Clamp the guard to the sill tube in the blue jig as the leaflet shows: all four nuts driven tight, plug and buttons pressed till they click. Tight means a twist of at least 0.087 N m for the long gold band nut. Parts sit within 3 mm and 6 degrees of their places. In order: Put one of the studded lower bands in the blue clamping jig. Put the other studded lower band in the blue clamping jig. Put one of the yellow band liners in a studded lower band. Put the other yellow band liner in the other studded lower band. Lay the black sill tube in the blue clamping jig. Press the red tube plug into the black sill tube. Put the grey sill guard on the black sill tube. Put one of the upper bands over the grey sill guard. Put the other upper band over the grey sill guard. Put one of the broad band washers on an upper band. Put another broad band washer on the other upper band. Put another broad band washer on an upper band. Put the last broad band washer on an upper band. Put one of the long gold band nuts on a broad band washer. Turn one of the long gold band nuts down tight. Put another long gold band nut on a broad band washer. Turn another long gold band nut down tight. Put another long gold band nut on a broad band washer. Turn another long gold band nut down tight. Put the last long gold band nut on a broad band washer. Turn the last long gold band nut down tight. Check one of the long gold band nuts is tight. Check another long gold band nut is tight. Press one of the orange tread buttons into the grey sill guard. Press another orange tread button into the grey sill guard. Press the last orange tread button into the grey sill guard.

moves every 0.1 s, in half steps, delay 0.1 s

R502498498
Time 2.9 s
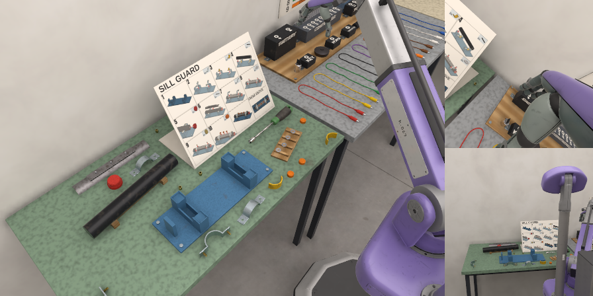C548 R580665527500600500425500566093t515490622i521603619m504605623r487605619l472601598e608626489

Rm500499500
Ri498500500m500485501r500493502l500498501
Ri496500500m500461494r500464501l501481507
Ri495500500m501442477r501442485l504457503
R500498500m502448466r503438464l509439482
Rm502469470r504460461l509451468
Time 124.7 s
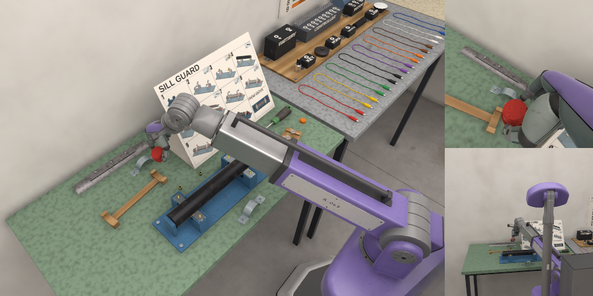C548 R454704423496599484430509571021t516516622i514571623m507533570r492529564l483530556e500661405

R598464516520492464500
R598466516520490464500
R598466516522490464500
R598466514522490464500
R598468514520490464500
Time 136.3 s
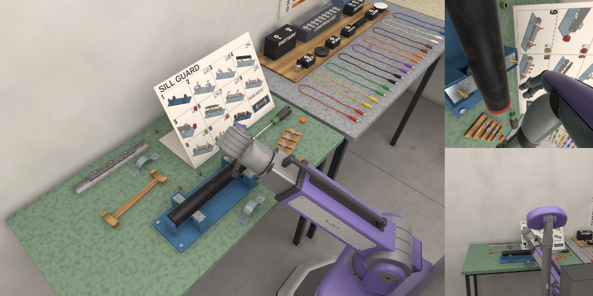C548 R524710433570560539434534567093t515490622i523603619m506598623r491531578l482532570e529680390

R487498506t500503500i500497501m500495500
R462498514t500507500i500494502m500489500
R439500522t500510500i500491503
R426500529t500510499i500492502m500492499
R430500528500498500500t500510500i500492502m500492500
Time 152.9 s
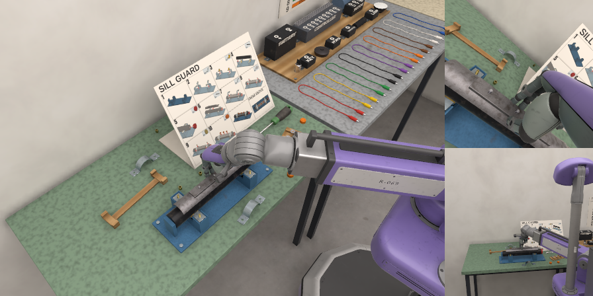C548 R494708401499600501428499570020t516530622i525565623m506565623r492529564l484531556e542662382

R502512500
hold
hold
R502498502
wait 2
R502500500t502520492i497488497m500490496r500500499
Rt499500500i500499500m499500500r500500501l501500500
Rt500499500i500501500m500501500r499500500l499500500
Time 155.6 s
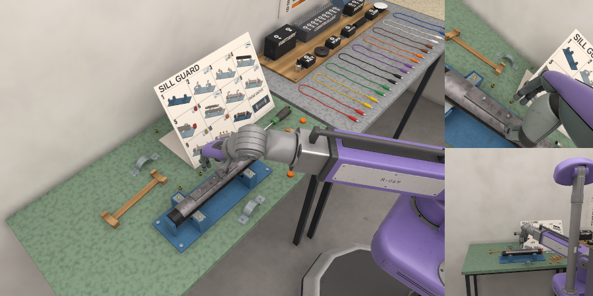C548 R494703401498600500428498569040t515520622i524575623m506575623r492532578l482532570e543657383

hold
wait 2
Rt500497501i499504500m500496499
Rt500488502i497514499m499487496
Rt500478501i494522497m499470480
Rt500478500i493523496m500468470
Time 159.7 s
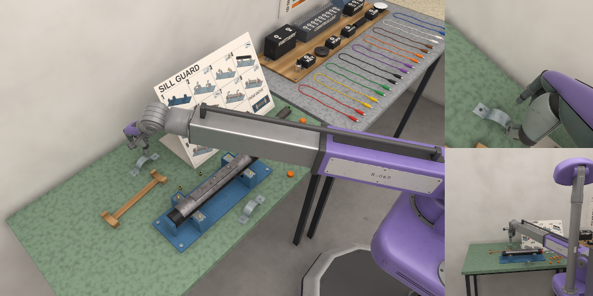C548 R434715434500600501425500566017t515523622i515573623m506537587r492531578l482532571e482666413

R504552501
R504542499
R504532499
R504524499
hold
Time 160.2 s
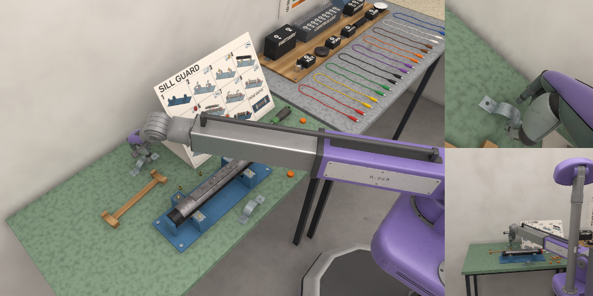C548 R434725434500600500425500566017t515523622i515573623m506537587r492531578l482532571e482675413

hold
R502498502
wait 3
Rt500502500
Rt500505500i500497500
Rt500505500
Rt500505500i500497500
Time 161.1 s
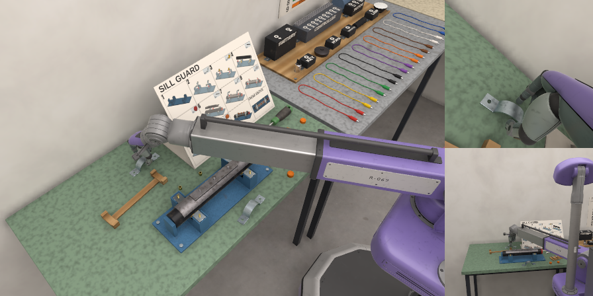C548 R434727434500600500425500566013t515525622i515571623m506536587r492531578l482532571e482676413

Rt500504500i500496500
Rt500504500i500496500
Rt500504500i500496500
Rt500502500i501495500
Rt500503499
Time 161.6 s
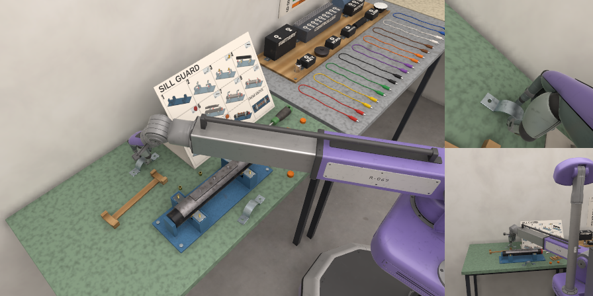C548 R434727434500600500425500566006t515530622i515567623m506536587r492531578l482532571e482676413

Rt501510496i501490498m500499497r500500497l501500498
Rt502518493i502484496m500498496r500499496l501499496
Rt502519493i502482496m500498496r500499496l502499496
Rt502517494m501498496r500499496l502499496
Rm501498496r500499496l502500496
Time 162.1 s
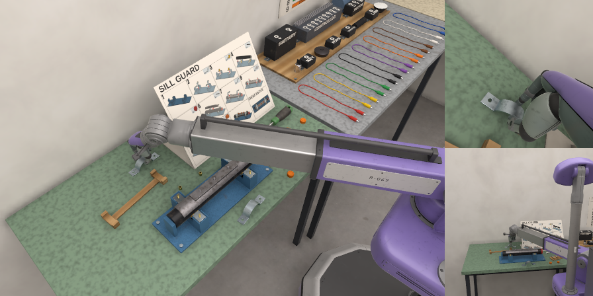C548 R434727434500600500425500566003t515532621i515565623m506535583r492530575l483531567e482676413

Rm501499496r500499496l501499496
Ri503485496m500499496r500499496l501499496
Rm500499496r500499496l500500496
Rt502519493i502485496m500499496r500499496
R502486500m500499496r500499496
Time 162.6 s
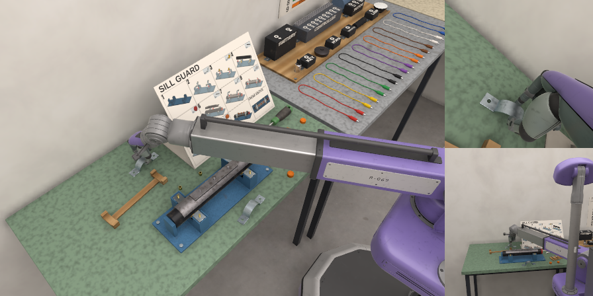C548 R434727434500600500425500566003t515531622i517564623m507533577r492529569l484530560e482676413

R504466499m500499496r500499496l500501498
R509440492500496500500
R517416481500486500500m500500497r500500497
R529410467500472500500
R537418457500462502500
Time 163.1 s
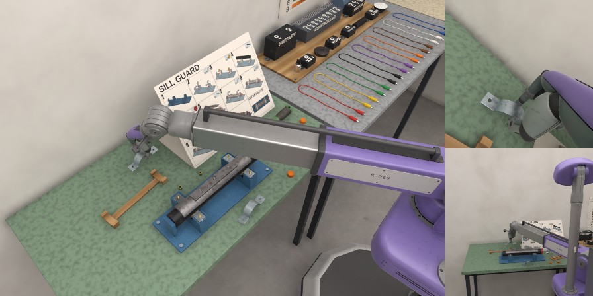C548 R436715432500600500421500562002t515531622i516564622m507532572r492528565l483531557e484668412

R543438452500458500500m500501498r499501498l501500500
R544450450498458500500
R544458448498456500500
R544464448498456500500
R544470448500456500500
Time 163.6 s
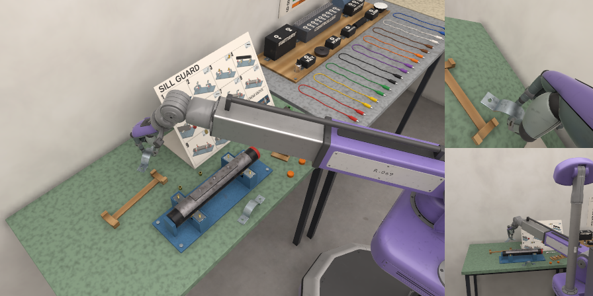C548 R446702420500600500405500531002t515531622i516564622m507533570r492529564l483531557e497656410

R544476448500456500500
R542480450498456500500
R542484448498456498500
R544486448498456498500
R544490448498456500500
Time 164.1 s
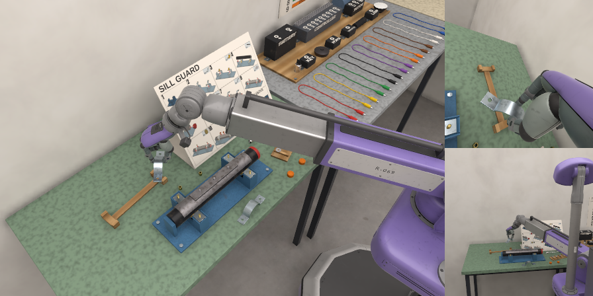C548 R456697407500600500400500495002t515531622i516564622m507533570r492529564l483531557e507651407

R544494450498456500500
R544498450498456500500
R542504448500456500500
R544510448500456498500
R544516448498456498500
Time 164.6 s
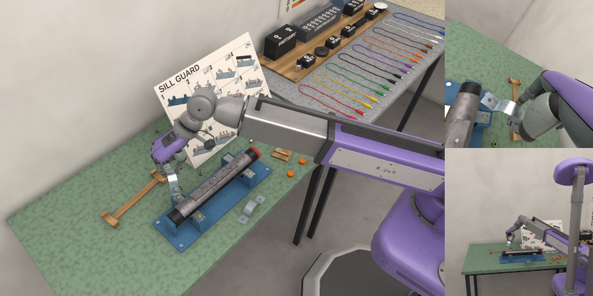C548 R466697395499600501408499460002t515531622i516564622m507533570r492529564l483531557e514651405

R544522448498456498500
R540526451498458500500
R535530456500464500500
R527524469500474498500
R516512485500486498500
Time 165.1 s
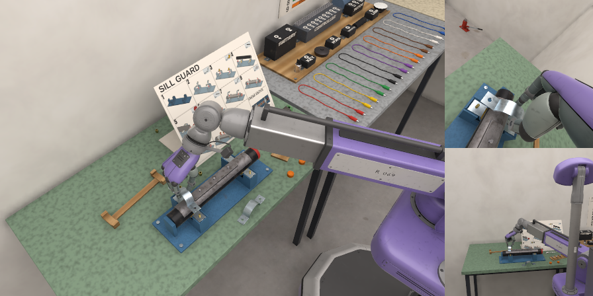C548 R475703384499600500427500432002t515531622i516564622m507533570r492529564l483531557e517656401

hold
hold
hold
R502504500502502502500
R504508499506502501500
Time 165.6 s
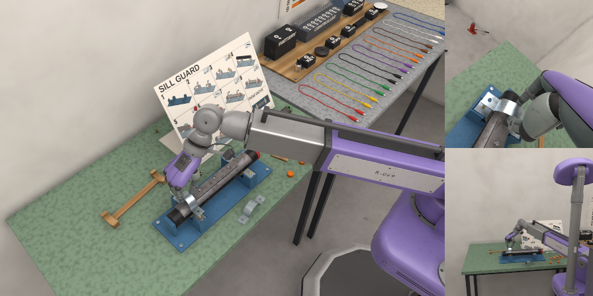C548 R476704382500600500429500429002t515531622i516564622m507533570r492529564l483531557e517657400

R506512499509502503500
R506510501511502502500
R504510501
R502508500
R502506500
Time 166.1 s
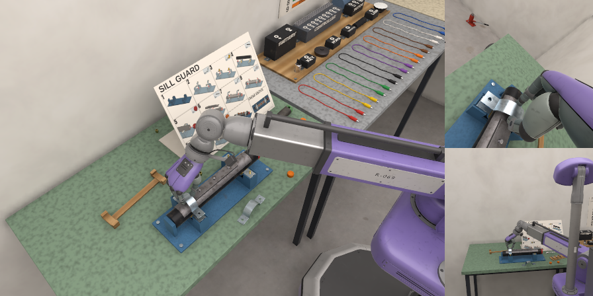C548 R476707383499600506428503431002t515531622i516564622m507533570r492529564l483531557e519659397

R502506500
R502504502
R502504502
hold
hold
Rt501509497i501492498r500500499
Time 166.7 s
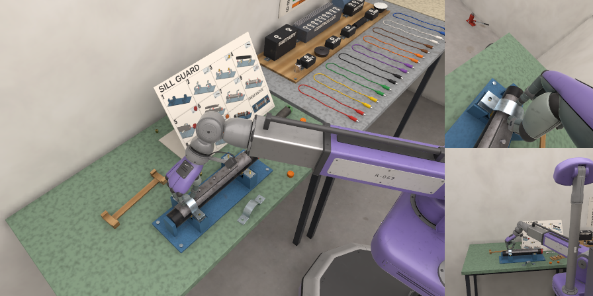C548 R476709383499600506428503430002t515531622i515564622m507533570r492529564l483531557e519660397

Rt500499500i500499500r500500501l499500500
Ri500501500r499500500l499500500
Rt500499500r500500499l501500500
Rt500499500r500500499l501500500
R502498502t500498500i500500499
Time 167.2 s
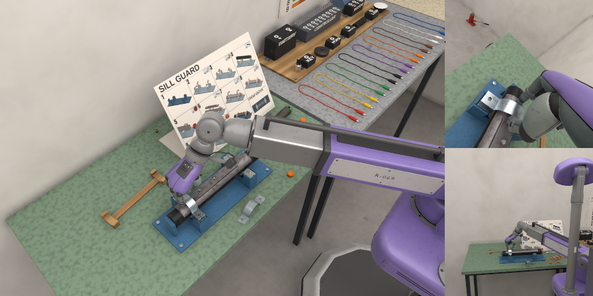C548 R476709382499600506428504430005t515530621i515567623m507533570r492528565l483531557e519660397

R502494502t500493501i500504500m500500501r500500501l500500501
R502488502t500490501i500508500m500502505r500501505l500499505
R502478500t500493500m499501510l500501509
R502470500t500497500m499502512l500500506
R502462500r499502507l500500506
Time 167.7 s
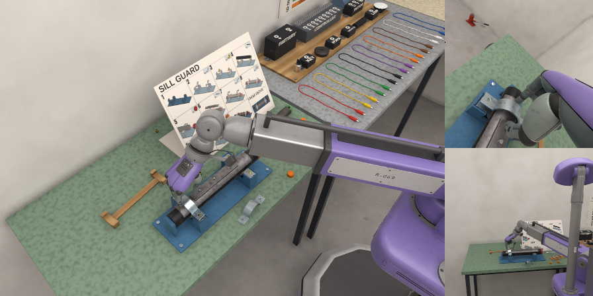C548 R476706383499600506428504431018t515521622i515574623m506534579r492529570l482531563e519658397

R502460502m500501503r499502507l500500505
R502470502i500498500m500501503
Rm500501503
Rr500500501l500501502
Rm500501502r500500501l500501502
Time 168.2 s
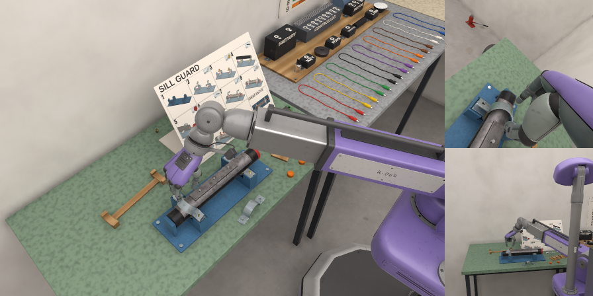C548 R476700383499600506428504431018t515521622i516573623m506536585r491531577l482531568e519653397

Rl500501502
R502500500502508500500t500496500i499505500l500501502
R499500496508522501500t500492500i499508500m500500501
R499502494512534502500t500489500i500511500
R497502492514540502500t500489500i500511500
R497504492514542502500
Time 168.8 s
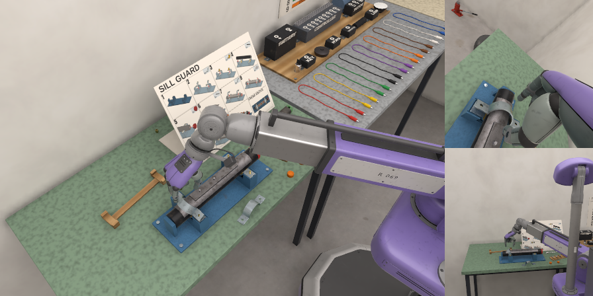C548 R476701382500599512418507443031t515513622i515582623m506536587r491531578l482532570e521653393

R497502492514542502500
R497502494514540502500
R497502494514540502500i500501500
R495504495514540502500
R497504494516540501500
